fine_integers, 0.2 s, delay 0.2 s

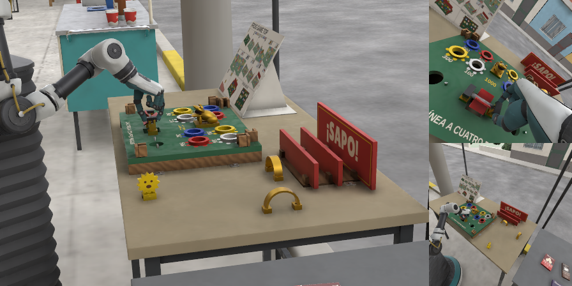R 382 -325 101, 2 3 -100, 87 -50 0, 14, tips 14 27 125, 15 67 126, 7 45 63, -10 43 56, -22 42 51. Base. Camera -630 -1808 600, 61 73 -31, 76 -65 -4
38221,-32528,10063,-27050,-15611,-569,1387,1417,2712,12451,1466,6700,12554,656,4498,6262,-1015,4333,5559,-2195,4184,5080,0,0,0

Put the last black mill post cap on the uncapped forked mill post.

38341,-32715,11545,-27243,-15724,-2,0,1632,4410,12044,1685,5089,12138,664,4408,6925,-1004,4111,6177,-2061,3966,5569,-3,-14,1
